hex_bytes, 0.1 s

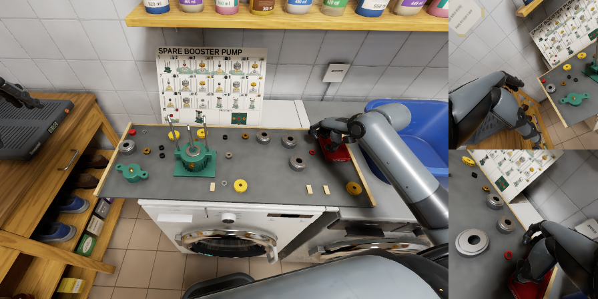R 346 519 441, 0 100 -1, -37 1 93, 19, tips 18 22 108, 26 70 109, 6 44 75, -13 40 67. L -433 276 293, 0 100 0, 4 0 -100, 96, tips 17 13 122, 29 -106 123, 6 -107 125, -18 -107 121. Base. Head -12 52. Camera 586, 0 78 62, 100 0 0

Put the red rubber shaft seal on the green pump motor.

80F805848800800800CD9800800800800800800800800800800800800800800800800800800000800800800800800800800800800800800800800800800800800
